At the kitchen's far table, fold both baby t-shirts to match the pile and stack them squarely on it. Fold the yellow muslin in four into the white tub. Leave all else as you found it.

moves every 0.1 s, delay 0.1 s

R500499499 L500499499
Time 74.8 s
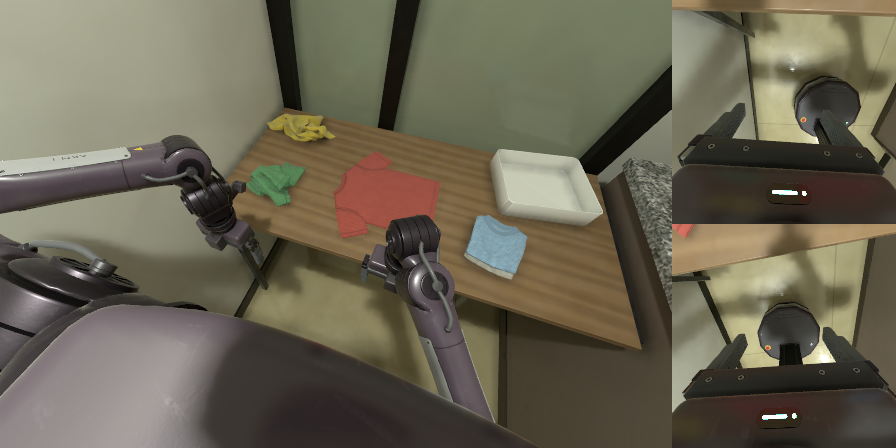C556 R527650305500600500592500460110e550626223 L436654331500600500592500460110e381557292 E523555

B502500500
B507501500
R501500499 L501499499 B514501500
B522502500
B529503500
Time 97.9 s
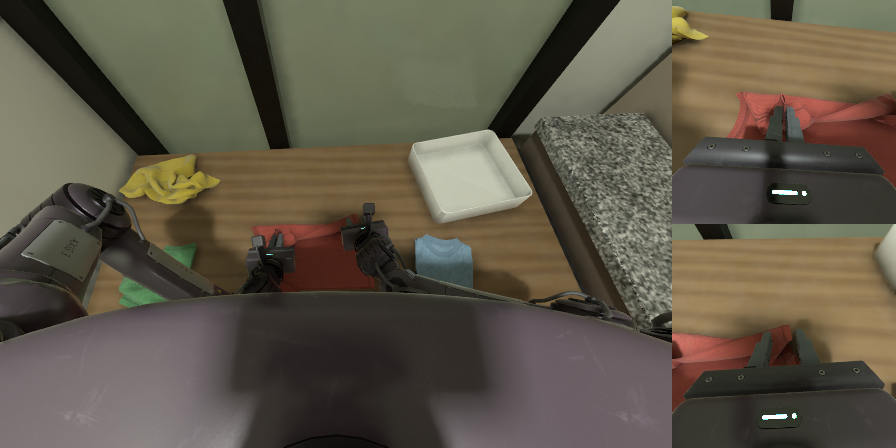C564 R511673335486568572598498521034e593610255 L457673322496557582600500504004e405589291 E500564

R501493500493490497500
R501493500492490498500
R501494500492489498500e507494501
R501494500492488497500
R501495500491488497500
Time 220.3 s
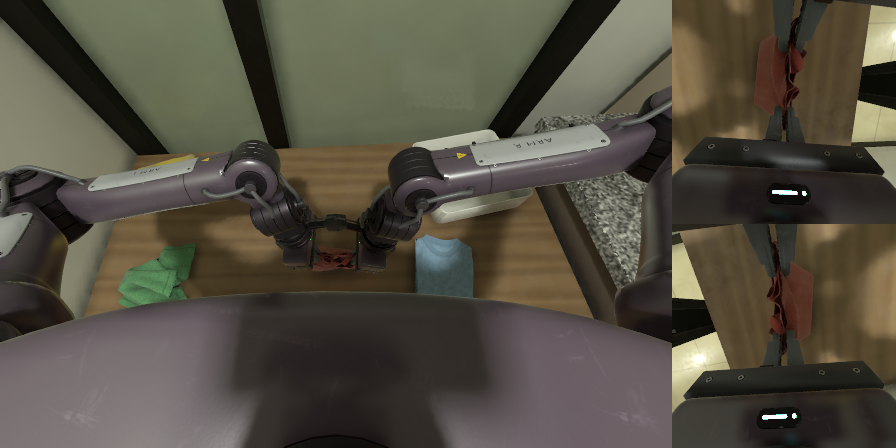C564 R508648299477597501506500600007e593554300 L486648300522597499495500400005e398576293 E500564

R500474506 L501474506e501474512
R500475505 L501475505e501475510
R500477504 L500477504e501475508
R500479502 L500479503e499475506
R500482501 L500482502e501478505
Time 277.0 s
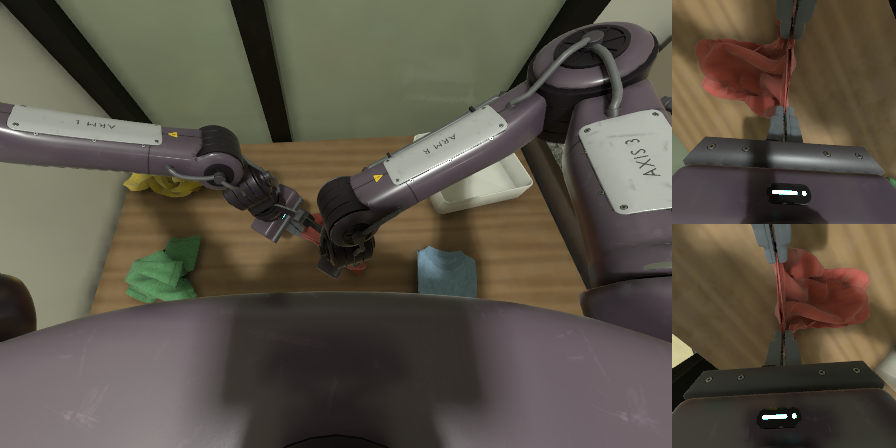C564 R496654302491596528551481584003e562551311 L474654316529596505448520417002e394547295 E500564

R493516486502500499500 L492515486502500499500
R493515486 L493514487502500499500
R493514486502501499500 L494514487502500499500e490513490
R494513487e479511498 L494514487e489517487
R494512487501500499500 L493513487501500499500
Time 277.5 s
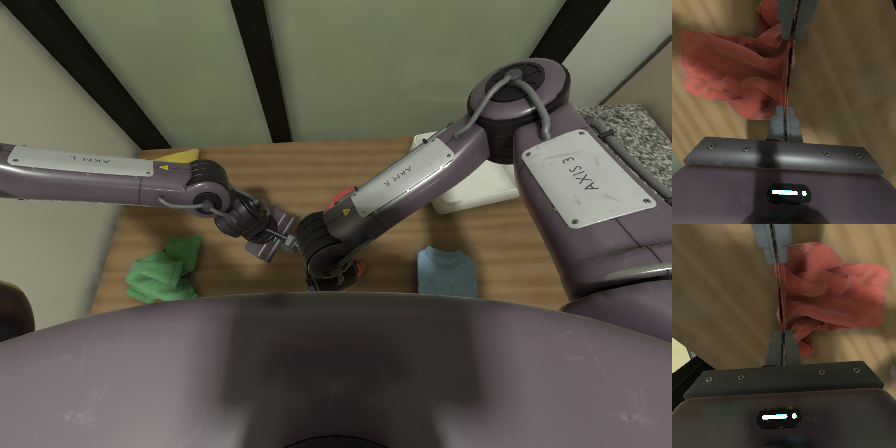C564 R491663295493595531551477583003e550559311 L469662309531595507449523417002e388554290 E500564

R493512488 L493512488502500499500
R494513487501500500500 L494512487e492510489
R495512487502500500500 L494511488501500500500e492513487
R495511488e491519493 L494511489501500500500
R495509489501500499500e498523494 L495510489501500499500
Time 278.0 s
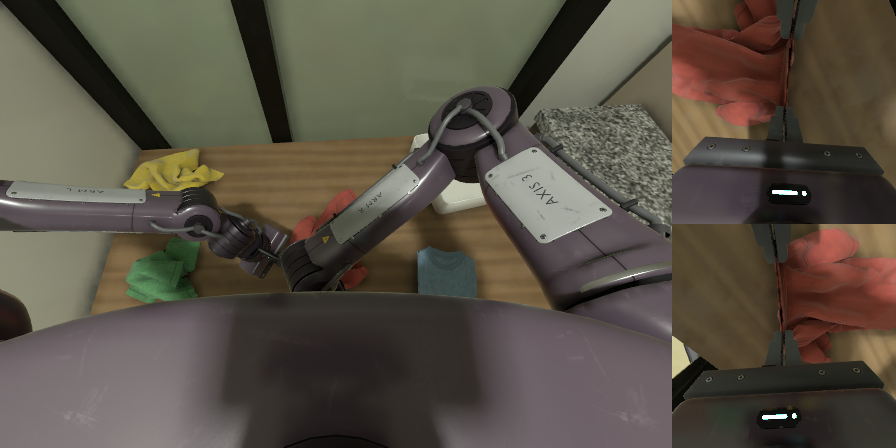C564 R488670289494594533551475582003e541566309 L466670302532594509449525418002e383561283 E500564

R497505493e500515496 L497506493
hold
hold
hold
hold
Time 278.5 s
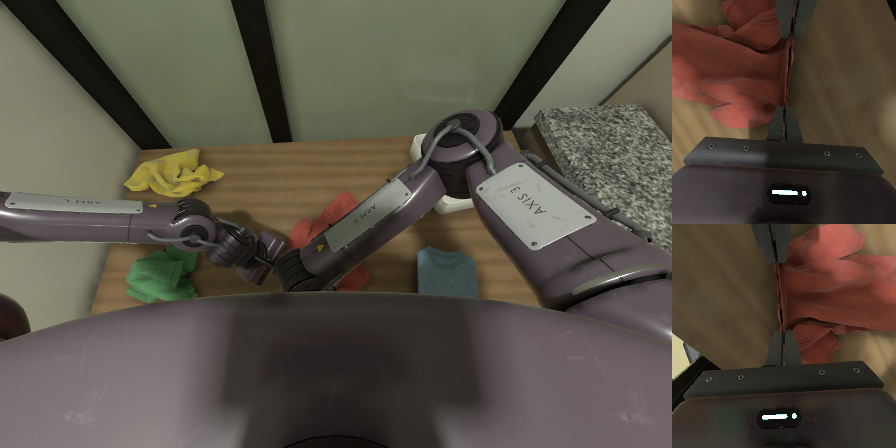C564 R486672287494594534551474582003e540572307 L464672300533594510449526418002e381563281 E500564

hold
R501499499
L501498500
R502500499
hold
L501500499
R500500498 L500501498
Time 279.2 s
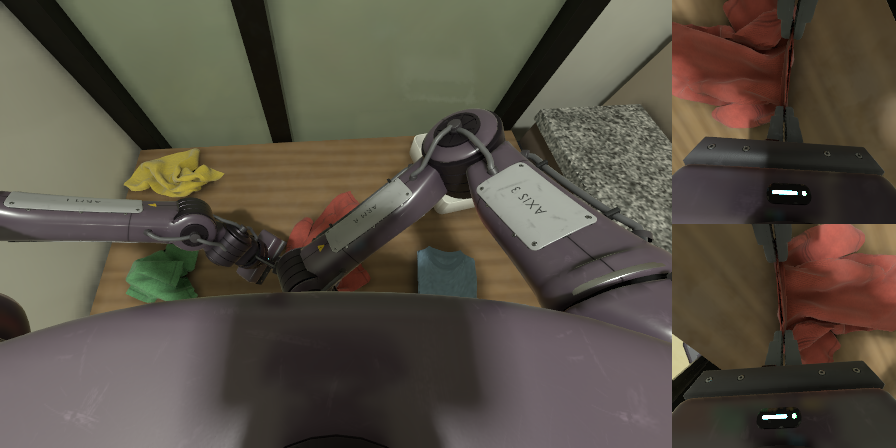C564 R487672287494594534551474582003e540572307 L465672300533594510449526418002e381563281 E500564

R498503495 L498504495
R496507491501500500500 L496507491501500500500e495507491
R495509490 L495509490e493510487
R496508491501500499500e494513493 L495508490501500500500e495508489
R498505494e499511495 L497504494
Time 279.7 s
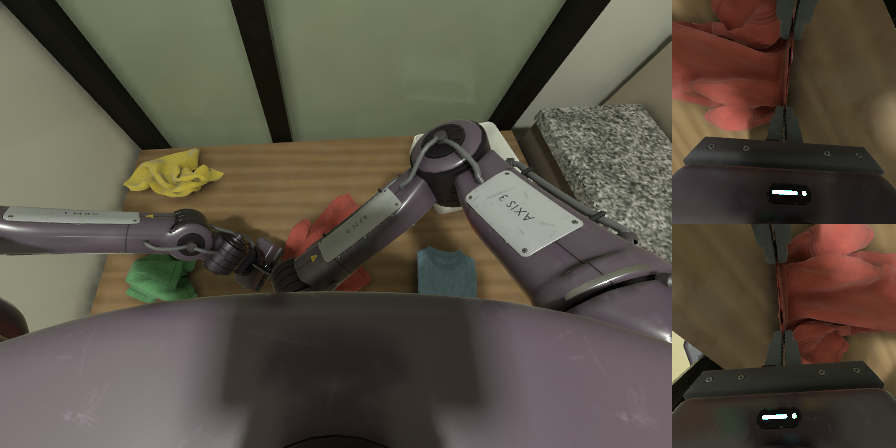C564 R484676283495594535551473582003e537577305 L462676297533594511449527418002e379566276 E500564

L500501498501500500500
hold
hold
hold
hold
R501499498500500500519 L500499499500500500520
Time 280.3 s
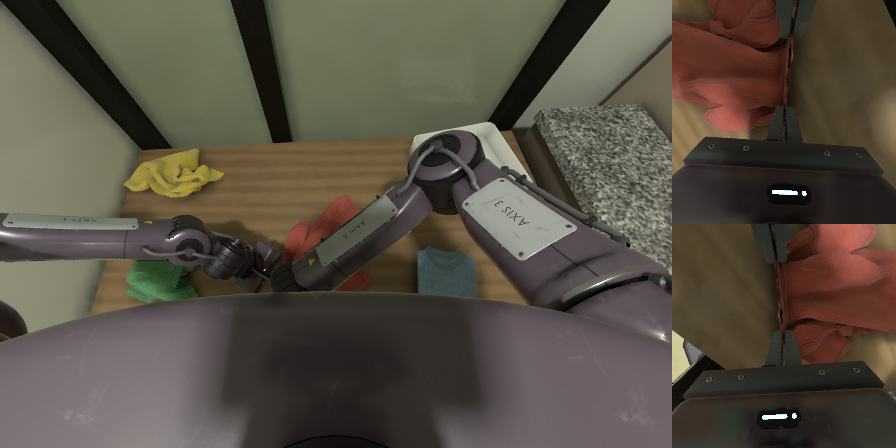C564 R484676283495594535551472582003e537578304 L462676296533594511449528418002e379566276 E500564

hold
hold
hold
hold
hold
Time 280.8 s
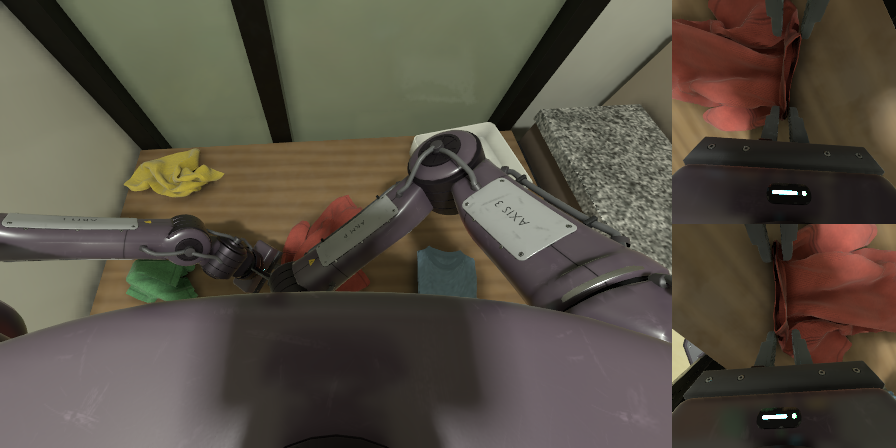C564 R484676283495594534551473582022e537578304 L462676296533594511449528418020e379566276 E500564

hold
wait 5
R498497495 L499498495
R495495491 L497495490
R494494489 L496494489
R495493491500499500540 L495493491
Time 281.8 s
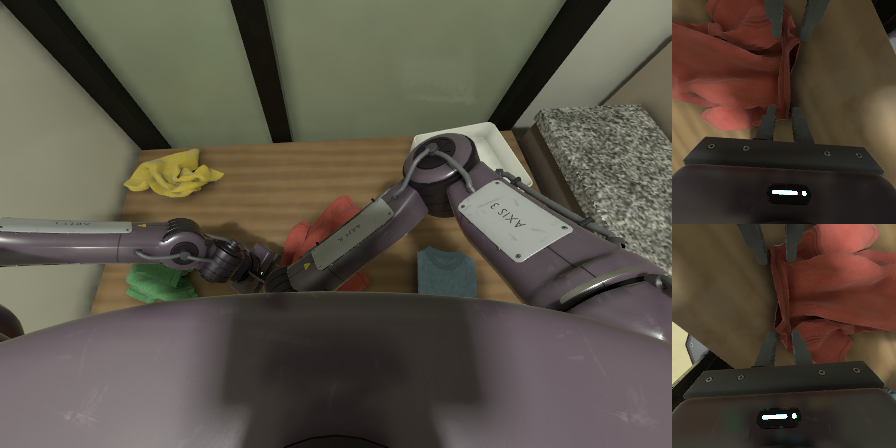C564 R482675280495594534551473582022e535579303 L461675294533594511449528418022e377566274 E500564

R498492494499497500540 L495492495499499501500
R502491497497495500540 L496492498498499503500
R505490500496494500540 L496491501497498504500
R508488502494492499540 L496489502497498505500
R510485502494491499540 L495487502496497505500
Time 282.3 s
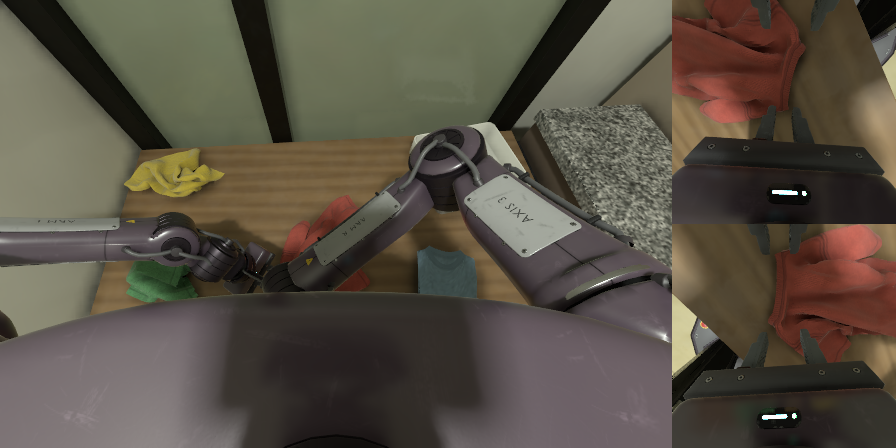C564 R483670279493596528542478588060e539575306 L458670293528596508450522416022e376562272 E500564

R513484502494491499530 L494486504496497506500
R516483503493491499500 L494486505496497506500
R519483504493490499500 L495485506496497506500
R521484505493490499500e534479506 L496485507496497506500
R522485504493490499500e535479504 L496486507496497506500
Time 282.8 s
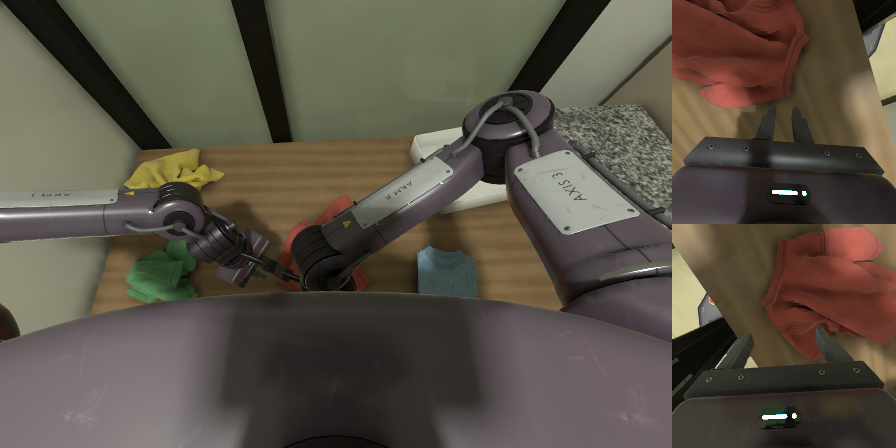C564 R492661281491599514524489596090e555565310 L454662296517598502454510412022e378559278 E500564

R523487502493489499500 L495488507495497506500
R524491501493489499500 L495489507496497506500
R524495500495488499500 L495492506497497505500
R524498498497486499500 L496493505498497503500
R526499497499485498500 L497494505
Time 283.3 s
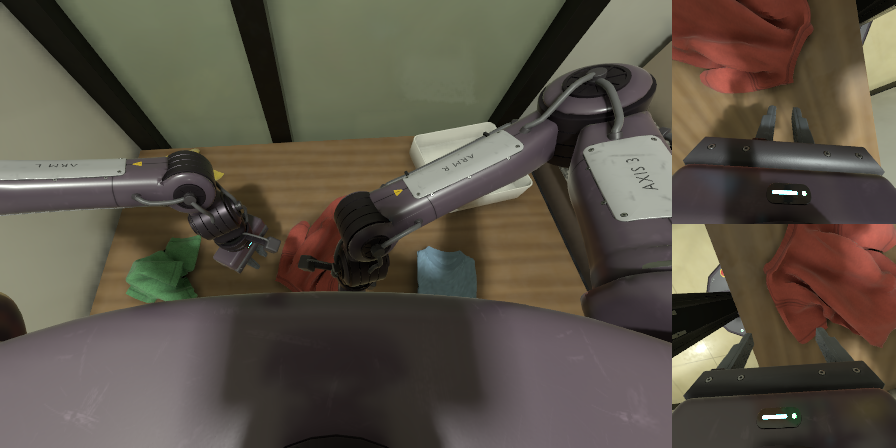C564 R503656282491600502504499600090e570559309 L451657300508600496458500409022e381557282 E500564

R529500498501484498500 L496495506500499500500
R530500497501484498500e524488494 L496495505500498500500
R532500497501484498500 L496495505e501494501
R533500497501484498500 L497495505500498500500
R533500496500484499500 L497496506
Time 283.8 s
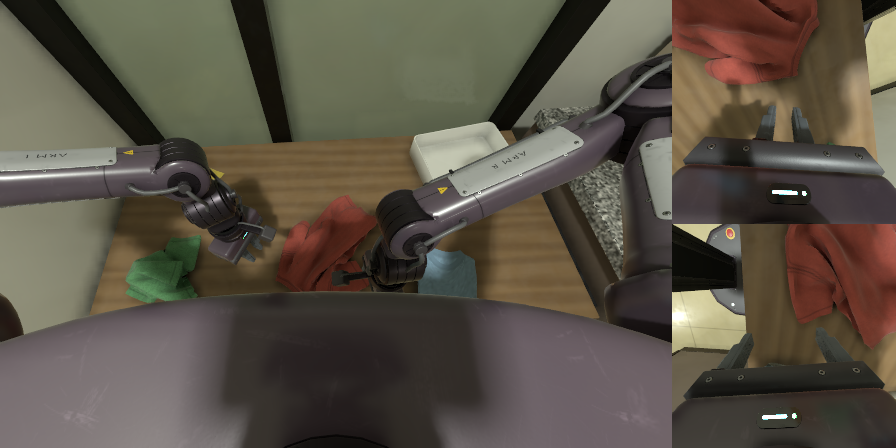C564 R519656281494600500474498596090e583553306 L449655303508600496461500408022e381554282 E500564

R533500495500484499500e536499479 L497496505500499501500
R533500495501484498500e539508474 L497496505501498500500
R532500495501484498500e539512469 L498497505501498500500
R530500495501484498500e535510468 L498498505
R527500495501484498500e527504472 L499498506500499500500
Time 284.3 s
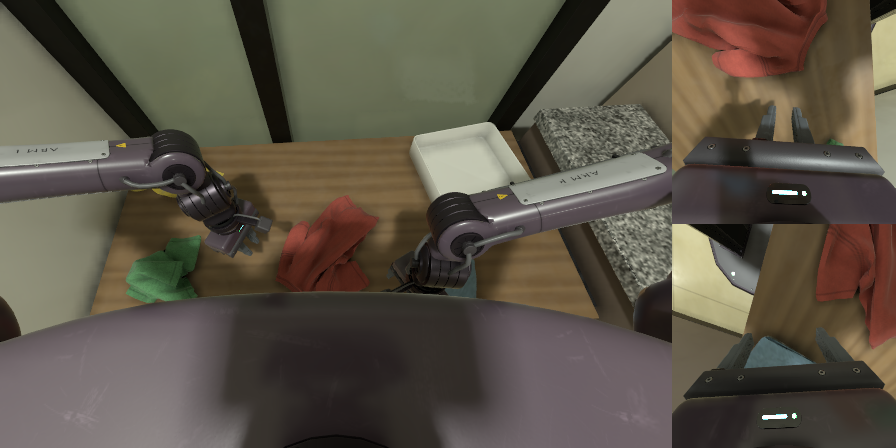C564 R538656279498600500443499582090e606556289 L447653307508600497464500407022e380553282 E500564

R524500495501484498500e524503473 L499498506500498500500
R521500495501485499500e521503471 L499499506
R519500494500485499500e519501474 L499500506
R518501493500486499500e516502474 L500499505
R517503493500486500500e516502471 L500499505
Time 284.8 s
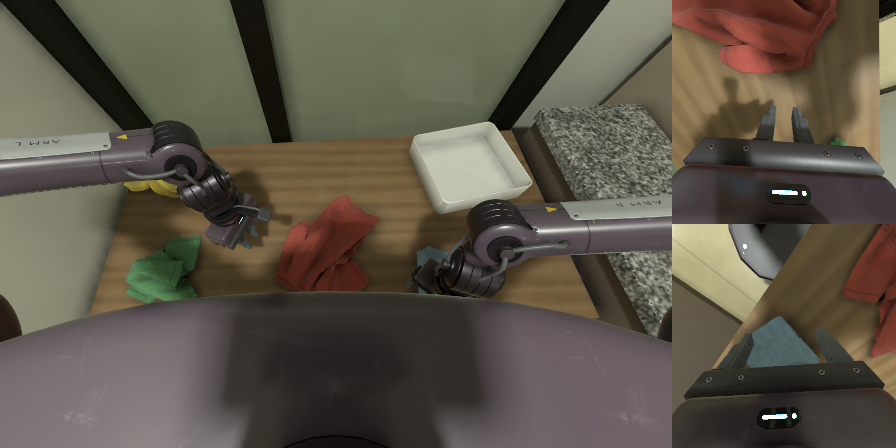C564 R549657276500600500423500564090e616557277 L446653311508600497466500406022e380553282 E500564

R516504492500487500500e514500473 L500500505
R514505492501487500500e512499475 L500500505
R512505492501487500500e509501476 L500499506
R512505492500488500500e507501477 L500499506
R512506491500489500500e506499478 L500500505
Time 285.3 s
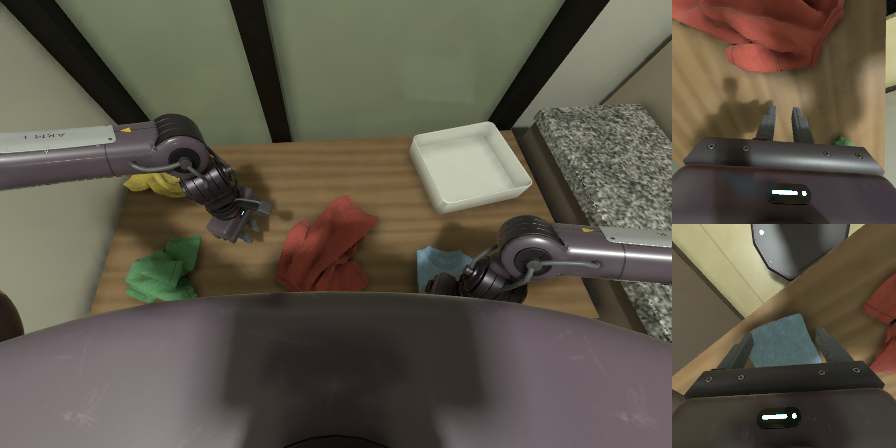C564 R558660272499600500409499541090e624557259 L446652315508600497466500406022e382552284 E500564

R511507491500489500500e504499481 L500500505
R509506491500489500500 L499499504
R508506491500490500500 L499499505
R507506491500490500500 L500500505
R507505492501491500500 L500500504
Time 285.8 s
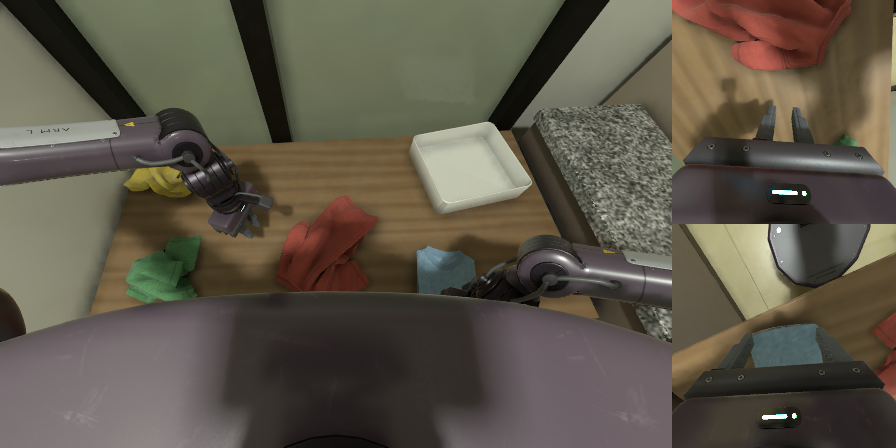C564 R563664268499600500402500522090e627556250 L446653318508600497466500406022e383552286 E500564

R506505492501492500500 L500499504
R505505492500492500500 L499499503
hold
R500500498 L500500500
hold
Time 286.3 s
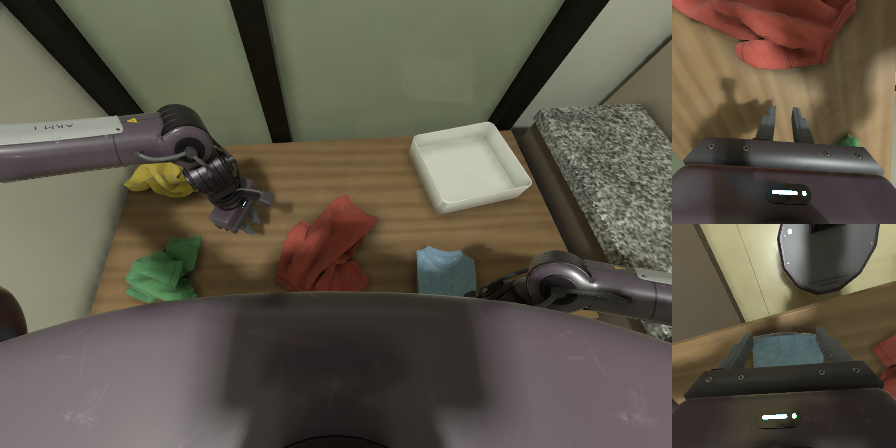C564 R565665265499600500401499512090e627555245 L446653320508600497466500406022e383552286 E500564

hold
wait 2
L499499498
R499500500 L498500498
hold
R499500499
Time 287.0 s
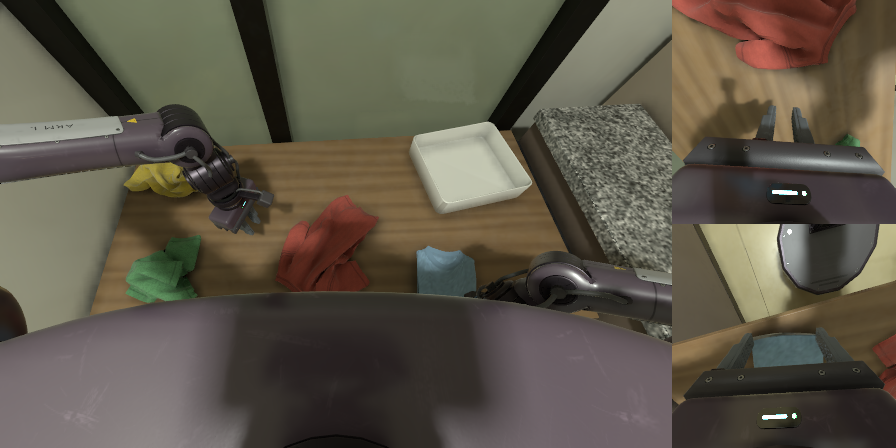C564 R565666265499600500401499512090e627555246 L446653319508600497466500406022e383552286 E500564

hold
hold
R500505497
R500512496
R499517496500499499500
